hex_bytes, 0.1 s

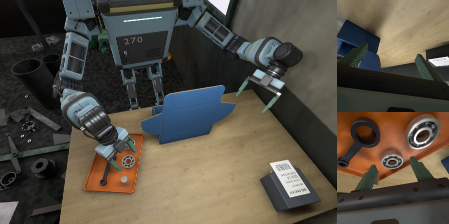R -143 598 240, 34 92 -21, 54 0 84, 76. L 360 485 446, -43 81 -40, 68 0 -73, 110. Base. Camera 1483, 2 78 62, 100 -3 0

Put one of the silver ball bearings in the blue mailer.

8108098388008008004F2800800800800800800000800800800
